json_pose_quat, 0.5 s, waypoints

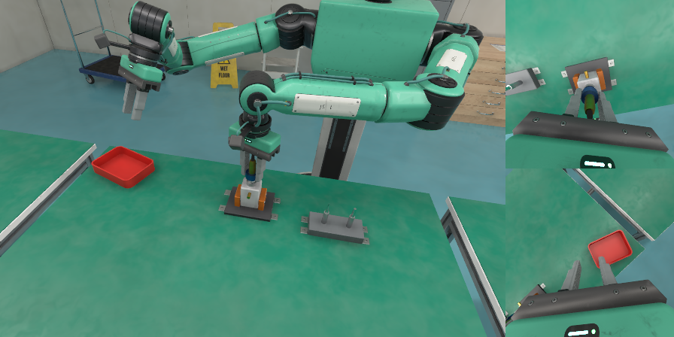R 605 -517 212, 37 -19 -91, -44 -90 0, 35. L 602 -203 112, 0 0 -100, -26 -96 0, 31. Camera 1136 -44 580, -74 -22 -63, -32 95 4
{"right": {"position": [0.605, -0.517, 0.212], "rotation": [0.049, 0.951, -0.223, 0.208], "gripper": 0.035}, "left": {"position": [0.602, -0.203, 0.112], "rotation": [0.001, 0.991, -0.133, 0.002], "gripper": 0.031}}

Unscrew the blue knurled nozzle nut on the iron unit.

{"left": {"position": [0.601, -0.203, 0.112], "rotation": [0.003, 0.913, 0.409, -0.001], "gripper": 0.023}}
